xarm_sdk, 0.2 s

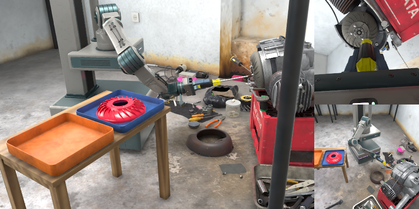R 564 -13 336, 98 13 18, 7 60 -80, 31. Base. Camera 746 -1589 952, -25 87 -42, 97 25 -6
arm.set_servo_cartesian([564.5, -12.9, 336.2, -77.2, 35.4, -75.0])
arm.set_gripper_position(238)
base.move(0.0, 0.0, 0.0)

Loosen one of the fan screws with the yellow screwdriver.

arm.set_servo_cartesian([565.7, -12.1, 336.6, -76.6, 35.5, -74.5])
arm.set_gripper_position(163)
